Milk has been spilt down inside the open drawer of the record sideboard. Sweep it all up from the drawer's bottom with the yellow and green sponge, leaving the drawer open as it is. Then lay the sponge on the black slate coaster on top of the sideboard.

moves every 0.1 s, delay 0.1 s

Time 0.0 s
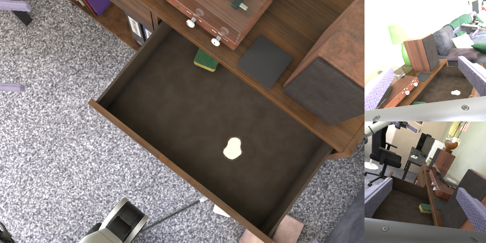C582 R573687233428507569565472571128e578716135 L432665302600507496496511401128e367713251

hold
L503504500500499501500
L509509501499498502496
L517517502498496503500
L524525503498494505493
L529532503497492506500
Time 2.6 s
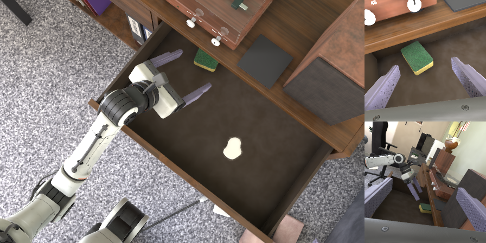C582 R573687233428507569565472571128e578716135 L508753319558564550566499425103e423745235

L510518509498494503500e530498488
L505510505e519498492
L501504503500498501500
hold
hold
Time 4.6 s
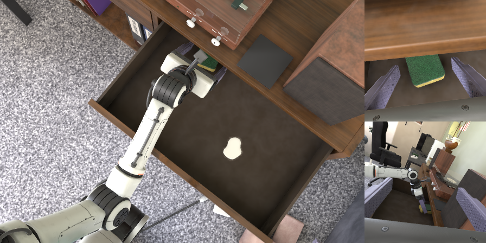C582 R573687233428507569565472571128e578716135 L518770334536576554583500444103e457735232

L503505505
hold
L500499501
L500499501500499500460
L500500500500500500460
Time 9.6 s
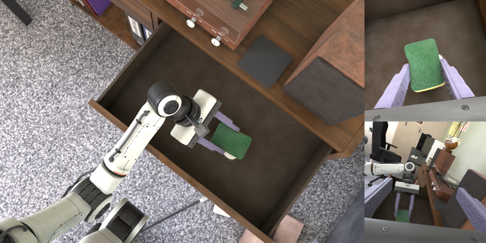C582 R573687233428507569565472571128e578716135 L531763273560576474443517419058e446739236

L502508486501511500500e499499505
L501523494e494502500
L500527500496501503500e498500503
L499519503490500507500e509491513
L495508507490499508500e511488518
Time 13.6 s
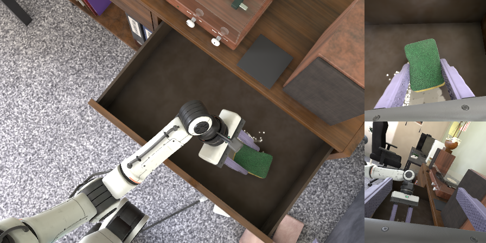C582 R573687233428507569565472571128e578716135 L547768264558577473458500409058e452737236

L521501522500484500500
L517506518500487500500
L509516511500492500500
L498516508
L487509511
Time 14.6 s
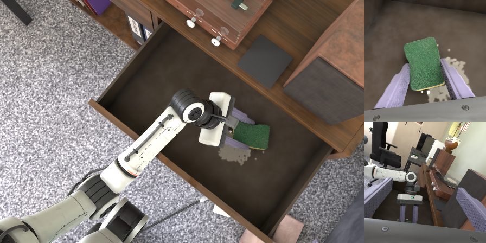C582 R573687233428507569565472571128e578716135 L544773280563576485477500403058e450737238

L476502517e485502510
L476502518e485502510
L476502518e486501509
L477502517
L477502517
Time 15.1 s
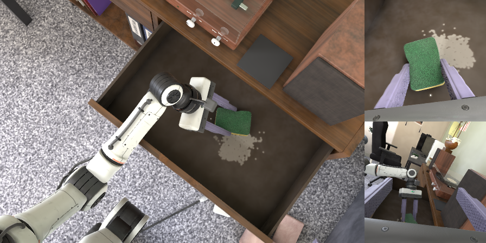C582 R573687233428507569565472571128e578716135 L530773290563576485477500403058e442738243

L482496512
L491485506
L498479501
L500481500
L500487500
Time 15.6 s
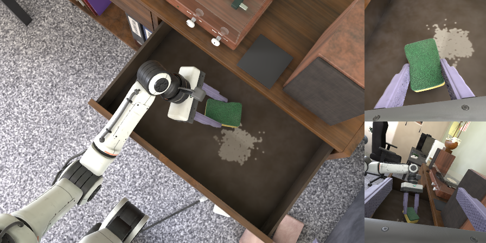C582 R573687233428507569565472571128e578716135 L526766293562577485477500403058e440737246

hold
hold
hold
hold
hold
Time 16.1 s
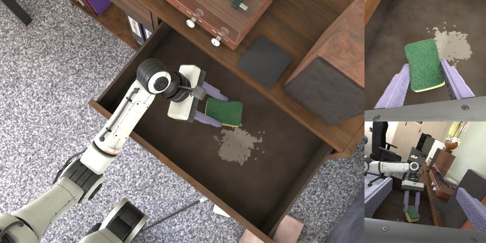C582 R573687233428507569565472571128e578716135 L526764293562577485476500403058e441737247

L501500500
hold
hold
hold
L500492499500496500500
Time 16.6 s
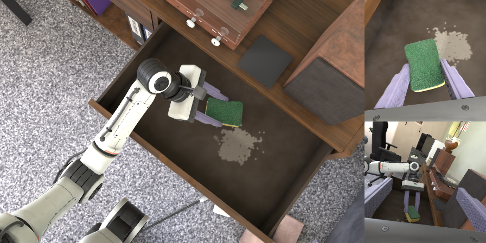C582 R573687233428507569565472571128e578716135 L526764293562577485476500403058e441737247

L501484498500491500500
L501476498501487500500
L501471498500484500500
L501469498500483500500
L502468498500483500500
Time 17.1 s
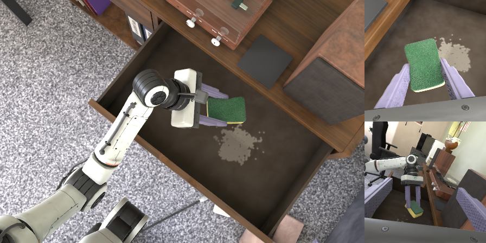C582 R573687233428507569565472571128e578716135 L526751292564577501502500400058e444738241

L502468497500483500500
L501468498500483500500e513496495
L501469499500483500500e514494498
L503470501500483500500
L507471506500483500500
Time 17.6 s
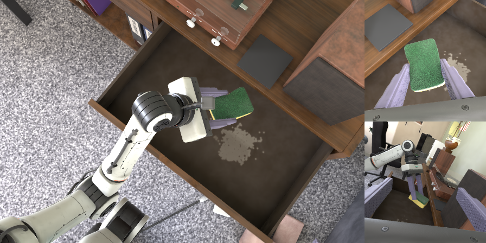C582 R573687233428507569565472571128e578716135 L527735291561577520531500405058e450737238

L512473513500484500500
L519480523500486500500
L525487532500488500500
L529494537500491500500
L530499538500494500500
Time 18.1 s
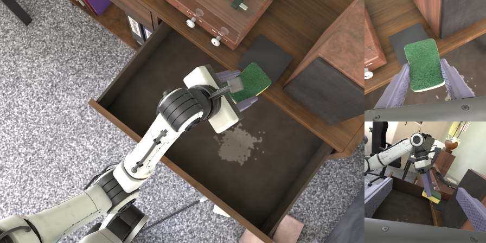C582 R573687233428507569565472571128e578716135 L537724303553577535555500417058e463728241

L526504534501495500500e516480509
L521508526501497499500e512486503
L514512515501499499500
L507515508
L503514504
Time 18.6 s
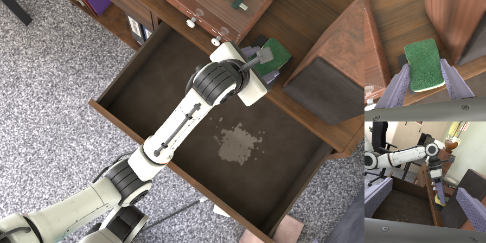C582 R573687233428507569565472571128e578716135 L548728317551577539560500420058e470718246

L501511502
hold
L500502500
hold
hold
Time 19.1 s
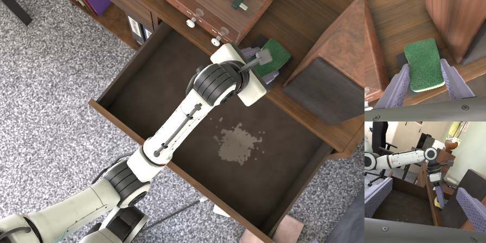C582 R573687233428507569565472571128e578716135 L548731317551576539560500420058e470720245

L500501500500500500522
hold
hold
hold
hold
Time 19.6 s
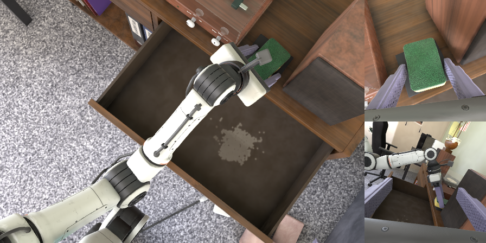C582 R573687233428507569565472571128e578716135 L548732317551577539560500420080e469720245

hold
L500499499
L497494497
L494489495501501499500
L490483492501502498500
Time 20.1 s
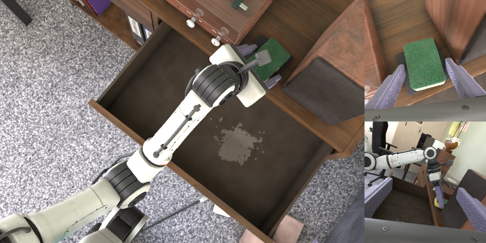C582 R573687233428507569565472571128e578716135 L548730317551576539560500420080e469720245

L486479489501502497500
L481475487502504496500
L478473487503506495500
L474472486504507494500e489510500
L472472486504509493500e487510502
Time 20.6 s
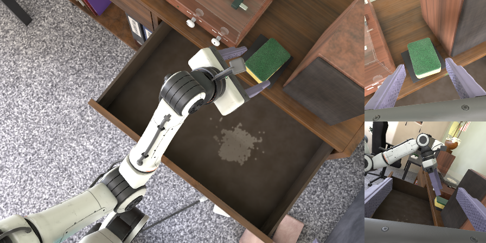C582 R573687233428507569565472571128e578716135 L538717310560570538554500416080e467724243

L474475487503509494500e490508502
L478479489503508495500e493505503
L484485491502506496500e495503502
L489490494501504497500
L495495497
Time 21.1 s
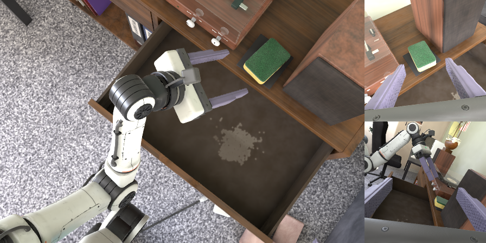C582 R573687233428507569565472571128e578716135 L526705304572561533542500409080e462727243

L498499500
hold
hold
hold
hold
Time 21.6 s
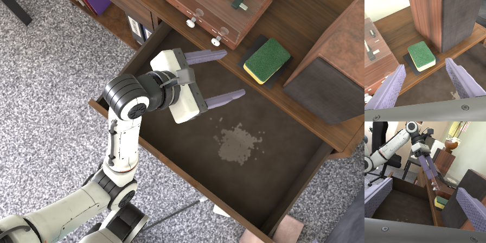C582 R573687233428507569565472571128e578716135 L525705303573560533541500409080e462727244

hold
hold
hold
hold
hold
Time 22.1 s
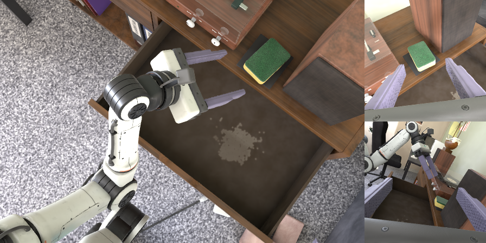C582 R573687233428507569565472571128e578716135 L525705303573560533541500409080e462727244

hold
hold
hold
hold
hold
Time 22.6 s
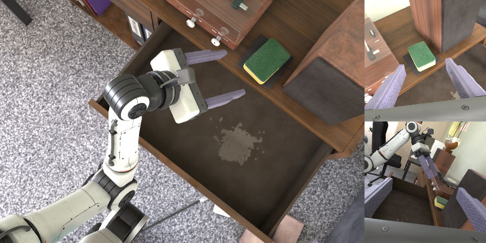C582 R573687233428507569565472571128e578716135 L525705303573560533541500409080e462727244

hold
hold
hold
hold
hold
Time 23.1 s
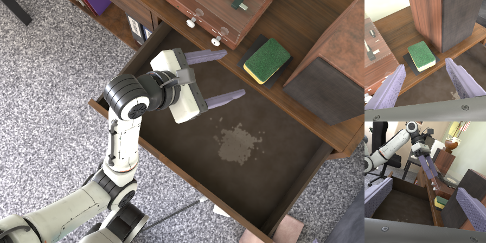C582 R573687233428507569565472571128e578716135 L525705303573560533541500409080e462727244

hold
hold
hold
hold
